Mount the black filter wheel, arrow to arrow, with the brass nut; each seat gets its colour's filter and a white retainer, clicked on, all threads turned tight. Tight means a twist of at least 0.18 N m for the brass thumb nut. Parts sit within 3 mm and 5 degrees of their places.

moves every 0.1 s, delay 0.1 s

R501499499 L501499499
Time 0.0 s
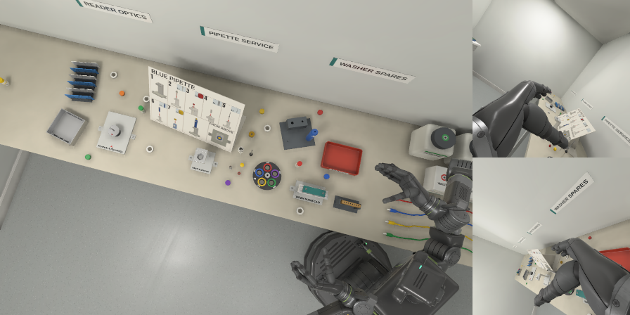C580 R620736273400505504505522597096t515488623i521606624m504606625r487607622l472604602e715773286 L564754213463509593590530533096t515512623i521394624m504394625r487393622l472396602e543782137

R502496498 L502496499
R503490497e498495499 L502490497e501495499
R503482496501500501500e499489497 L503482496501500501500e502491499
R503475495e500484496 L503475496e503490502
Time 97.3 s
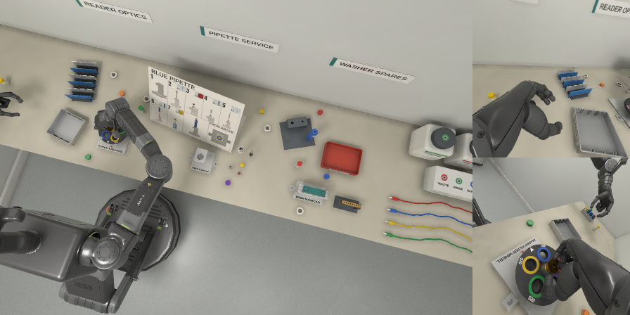C580 R360822343500600499401500489020t516523606i517571607m506544574r490540566l479540559e430773288 L264804362567574496493500400046t515484624i523423625m506423625r490460566l479461559e210756265

hold
hold
R500500500t501505500i501495500
R500500500501500500500
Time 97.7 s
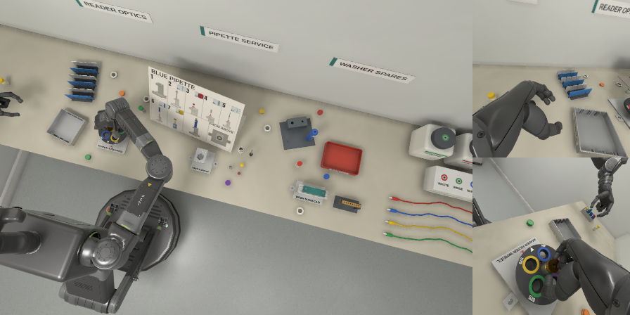C580 R360822343500600500401500489020t516523606i517570607m506544574r490540566l479540559e430772288 L265803362567574496493501400046t515484624i523423625m506423625r490460566l479461559e210756265

R500500499
Rt500502500i499501500
Rt500502499i500496499
Rt501513494i502485493m500500498r500500498l500500498
Rt503522489i505476486m500500497r500500497
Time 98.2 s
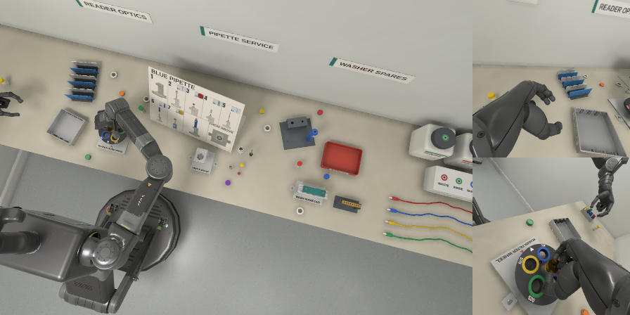C580 R360823343500600500401500489014t517527606i517567607m506544574r490540566l479540559e430773288 L265803362567574496493501400046t515484624i523423625m506423625r490460566l479461559e210756265

R501499499t503525487i505475484m500500497l500500497
Rt503526486i505475484m500500497r500500497
R502498499500503500500i505475485m500500497r500500497l501501498
R501498498500506500500m500500497l501501498
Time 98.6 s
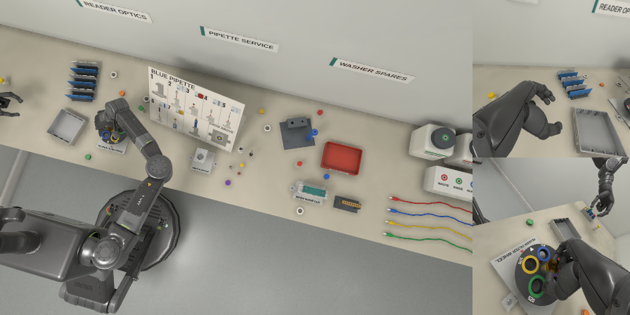C580 R359823344500600500401500489010t517529605i519564606m506544570r490540563l479540556e430773288 L264803362567574496493500400046t515484624i523423625m506423625r490460566l479461559e210756265

R501499498500510500500m500500497r500500497l500501498
R501499499500513500500
R501499499500515500500t505525486m500500497r500501497l500500498
R501499499500516500500
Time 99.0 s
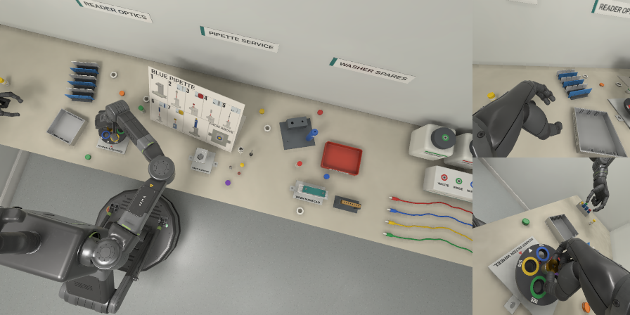C580 R360823343500600500400500501009t516530606i518565607m506544567r490540560l479541554e433773287 L265803362567574496493501400046t515484624i523423625m506423625r490460566l479461559e210756265

R501499499500516500500m500500497r500501498l500501498
R501499499500515500500
R501499499501515500500m500501498r499501499l500501498
R501499499501515500500
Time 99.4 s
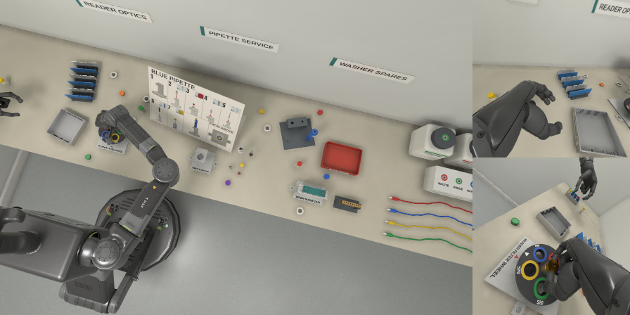C580 R360823343500600500402500522009t516530606i518565607m506544564r491541557l478542552e437772285 L265803361567574496493501400046t515484624i523423625m506423625r490460566l479461559e210756265

R501499499500516500500e508491497
R501499499500515500500r500501499
R502499500500512500500
R502499500500508500500
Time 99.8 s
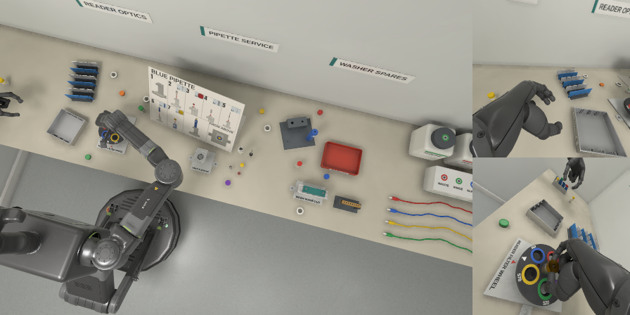C580 R360823343500600500409500541009t513530606i519564607m506545562r490542557l478542551e440769284 L265803361567574496493500400046t515484624i523423625m506423625r490460566l479461559e210756265

R501499500500497500500t509525485
hold
R501499500500496500500
hold
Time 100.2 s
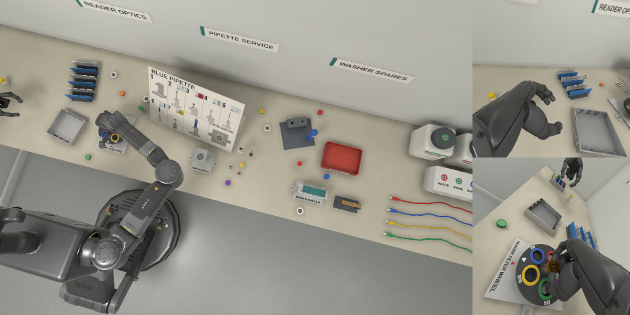C580 R360823343500600500409500541009t513530606i519564607m506545562r490542556l478542551e441769283 L264803361567574496493501400046t515484624i523423625m506423625r490460566l479461559e210756265

hold
R501499499500499500500t505514494i502486494
R501498500500497501500t499500500i500499500 L501499499
R501498500500492501500t500499500i499500500
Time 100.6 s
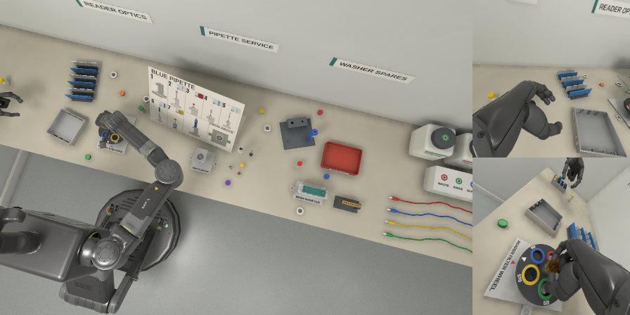C580 R360823343500600500408500540010t513530606i519565607m506545562r490542556l478542551e440769283 L265803361567574496493501400046t515484624i523423625m506423625r490460566l479461559e210756265

R501499499500487500500t500498499i499501499
R501499500500486500500t500498499i500501499
R500499500500489500500t499497500i500501499
R500499499500494501500t501494501i499504500m500499504r500500503l500499503
